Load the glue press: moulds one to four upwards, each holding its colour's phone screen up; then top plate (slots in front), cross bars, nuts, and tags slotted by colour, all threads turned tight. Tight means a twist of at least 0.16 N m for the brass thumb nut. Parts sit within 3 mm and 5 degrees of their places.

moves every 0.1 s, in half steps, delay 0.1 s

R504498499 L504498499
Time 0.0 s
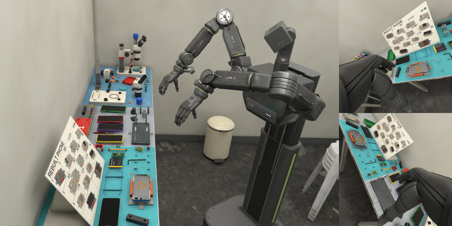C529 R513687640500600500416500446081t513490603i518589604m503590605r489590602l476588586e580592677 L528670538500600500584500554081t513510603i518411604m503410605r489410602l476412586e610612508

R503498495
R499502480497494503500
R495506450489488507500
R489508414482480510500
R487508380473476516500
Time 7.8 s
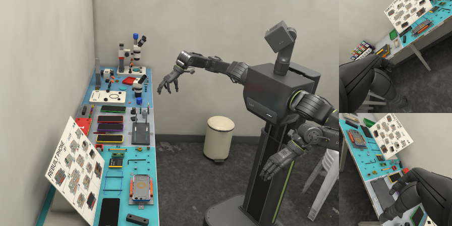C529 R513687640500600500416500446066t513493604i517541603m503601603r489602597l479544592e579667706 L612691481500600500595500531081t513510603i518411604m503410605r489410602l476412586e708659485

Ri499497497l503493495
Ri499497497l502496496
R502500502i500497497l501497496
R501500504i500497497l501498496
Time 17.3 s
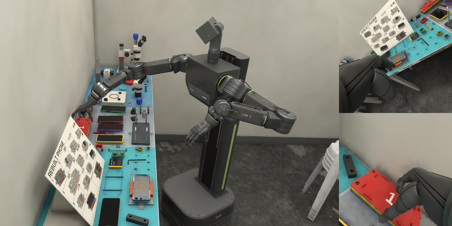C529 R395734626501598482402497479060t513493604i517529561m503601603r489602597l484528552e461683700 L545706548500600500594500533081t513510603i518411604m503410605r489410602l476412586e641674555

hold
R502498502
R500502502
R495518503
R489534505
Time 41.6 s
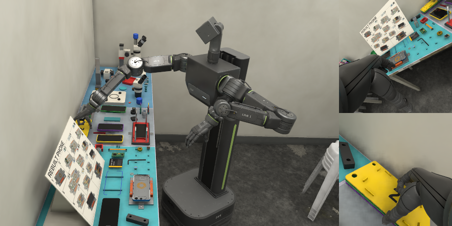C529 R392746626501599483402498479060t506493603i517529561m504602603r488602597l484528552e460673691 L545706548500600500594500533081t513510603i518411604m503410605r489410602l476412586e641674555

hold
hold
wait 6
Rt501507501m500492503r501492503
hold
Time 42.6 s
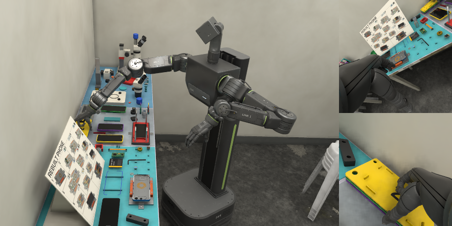C529 R392749626501599483402498480060t506493603i517529561m504602603r488602597l484528552e461675690 L545706548500600500594500533081t513510603i518411604m503410605r489410602l476412586e641674555

Rt501507501m500492503r501492503
Rt502507500m499492502r500492503
R503498503t502509500m499492502
Rr500492502
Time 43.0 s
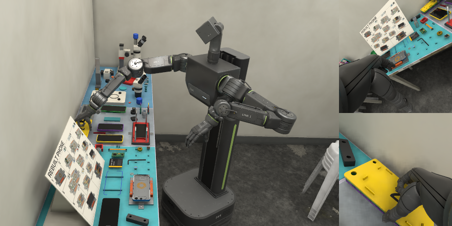C529 R392749626501599483402497480055t508496604i517529561m503597605r489595600l484528552e461675690 L545706548500600500594500533081t513510603i518411604m503410605r489410602l476412586e641674555

Rt498508500r501492502
Rt496507500m501492502
Rt495506500
hold
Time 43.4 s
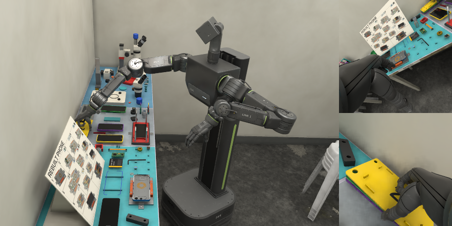C529 R392749626501599483402497480054t511497604i517529561m502597605r488594600l484528552e461675690 L545706548500600500594500533081t513510603i518411604m503410605r489410602l476412586e641674555

hold
R502472502
R504442501
R513404503e491434531
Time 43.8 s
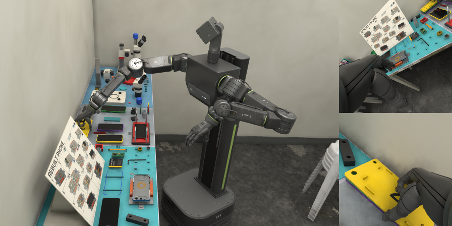C529 R392748626501599483402497480054t508496604i517529561m503597605r489594600l484528552e460674690 L545706548500600500594500533081t513510603i518411604m503410605r489410602l476412586e641674555

R528382506e493418543
R560384511e497412558
R591404514
R620438516e503458575
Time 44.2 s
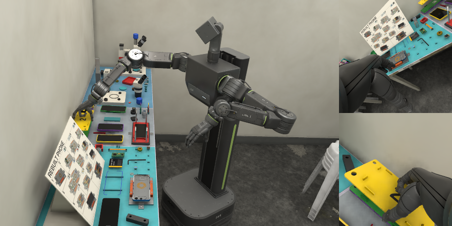C529 R397730627501598483402497480054t508496604i517529561m503597605r489594600l484528552e459661698 L545706548500600500594500533081t513510603i518411604m503410605r489410602l476412586e641674555

R635466517e505476567
R641486517
R643494517
R643498517
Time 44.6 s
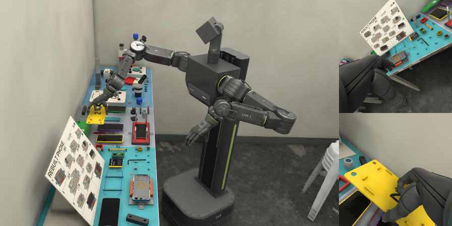C529 R416723629500598483402497480054t508496604i517529561m503597605r489594600l484528552e460654711 L545706548500600500594500533081t513510603i518411604m503410605r489410602l476412586e641674555

R645498516e504490516
R646500518e502490502
R646500518e501484487
R642500519e499486478
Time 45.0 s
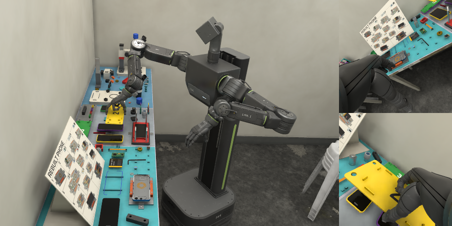C529 R441722631500598482402496480054t508496604i517529561m503597605r489594600l484528552e461653715 L545706548500600500594500533081t513510603i518411604m503410605r489410602l476412586e641674555

R635500517e499480461
R608510515e501478451
R576518509e501476451
R541514507e502484465
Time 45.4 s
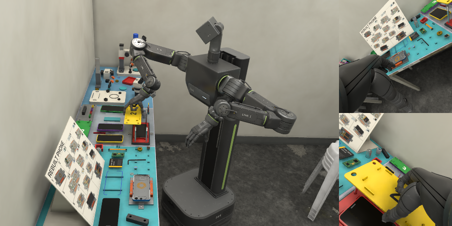C529 R467723634500598482402497480054t508496604i517529561m503597605r489594600l484528552e461650710 L545706548500600500594500533081t513510603i518411604m503410605r489410602l476412586e641674555

R517508504e500492484
Re500496498
hold
hold
